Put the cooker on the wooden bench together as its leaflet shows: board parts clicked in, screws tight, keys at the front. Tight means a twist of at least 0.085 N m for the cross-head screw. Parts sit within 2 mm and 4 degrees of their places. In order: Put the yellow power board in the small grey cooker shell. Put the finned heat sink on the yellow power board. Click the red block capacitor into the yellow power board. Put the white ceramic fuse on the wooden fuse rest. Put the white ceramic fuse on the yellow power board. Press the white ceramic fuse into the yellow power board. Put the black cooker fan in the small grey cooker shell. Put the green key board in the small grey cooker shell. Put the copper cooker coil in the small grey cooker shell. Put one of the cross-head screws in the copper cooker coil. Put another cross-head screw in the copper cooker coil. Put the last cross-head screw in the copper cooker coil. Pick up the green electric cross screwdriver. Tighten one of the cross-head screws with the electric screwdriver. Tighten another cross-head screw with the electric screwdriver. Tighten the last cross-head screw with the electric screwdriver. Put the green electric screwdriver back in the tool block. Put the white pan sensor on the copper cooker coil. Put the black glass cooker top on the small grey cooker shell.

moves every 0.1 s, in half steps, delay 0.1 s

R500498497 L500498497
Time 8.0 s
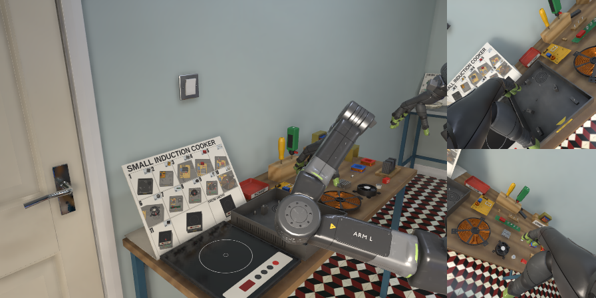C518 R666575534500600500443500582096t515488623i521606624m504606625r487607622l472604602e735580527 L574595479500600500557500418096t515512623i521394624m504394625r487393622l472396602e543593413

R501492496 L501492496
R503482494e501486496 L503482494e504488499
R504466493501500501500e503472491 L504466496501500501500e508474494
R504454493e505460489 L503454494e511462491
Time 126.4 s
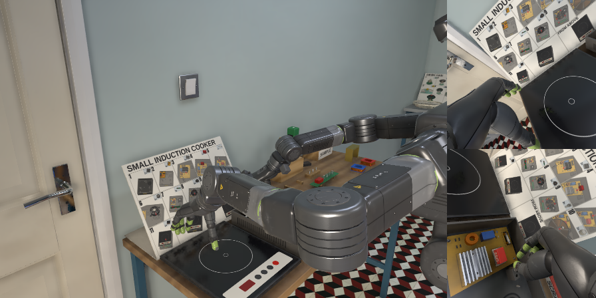C518 R534636518506599508400505506000t515536624i516558625m507544574r490540566l479539559e629576539 L486620440500600500570500429096t515512623i521394624m504394625r487393622l472396602e541560355

R497496497506464506500
R497496494506462506500
R497496494507462507500
R499496496507462507500
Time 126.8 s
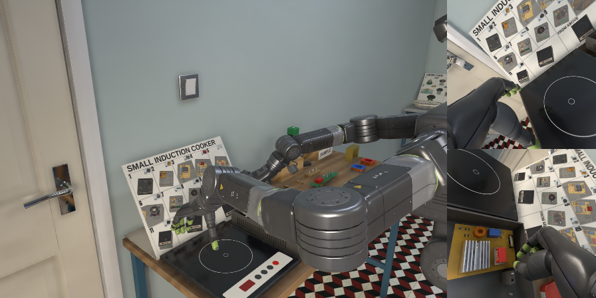C518 R532636517499599513402502479000t515536624i516558625m507544574r490540566l479539559e630577541 L486620440500600500570500429096t515512623i521394624m504394625r487393622l472396602e541560355

R499496496506462506500e499496501
R497498497506462506500
R497498497507464507500
R497500497507462507500
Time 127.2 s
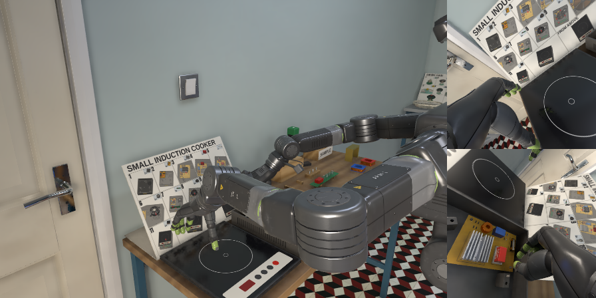C518 R531636517491598517411500454000t515536624i516558625m507544574r490540566l479539559e631576541 L486620440500600500570500429096t515512623i521394624m504394625r487393622l472396602e541560355

R497502500506462506500
R494514503504468504500
R493528504504476504500
R494536506503486503500
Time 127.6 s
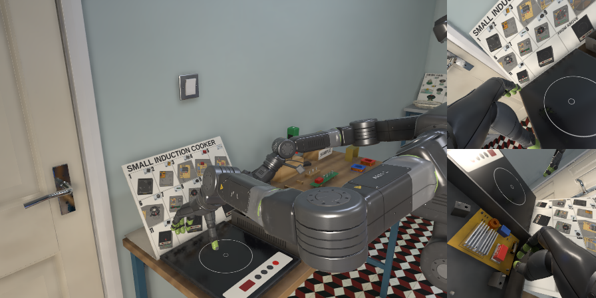C518 R529638517483597517425499434000t515536624i516558625m507544574r490540566l479539559e630579539 L486620440500600500570500429096t515512623i521394624m504394625r487393622l472396602e541560355

R497538506
R500524503
R501508501
hold
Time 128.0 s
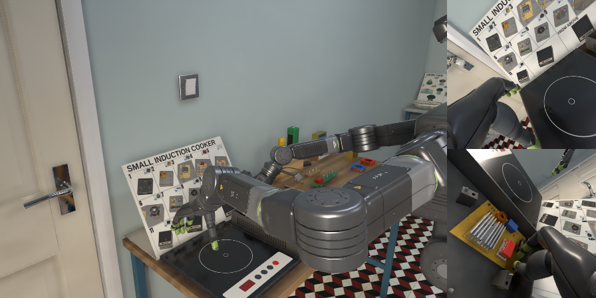C518 R528644518482597517427499431000t515536624i516558625m507544574r490540566l479539559e629584536 L486620440500600500570500429096t515512623i521394624m504394625r487393622l472396602e541560355

hold
R500496497
R499496496
R497498494
R499498496
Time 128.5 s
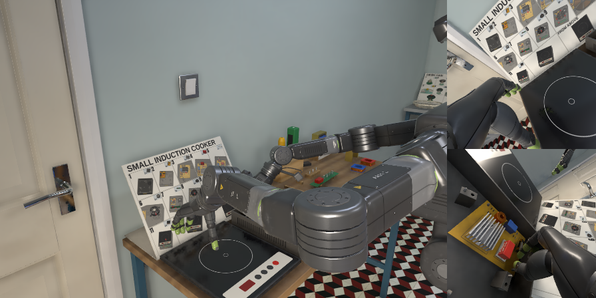C518 R528644517482597518427499431000t515536624i516558625m507544574r490540566l479539559e628584535 L486620440500600500570500429096t515512623i521394624m504394625r487393622l472396602e541560355

R499498496
R500496497
R500496497
R500496497
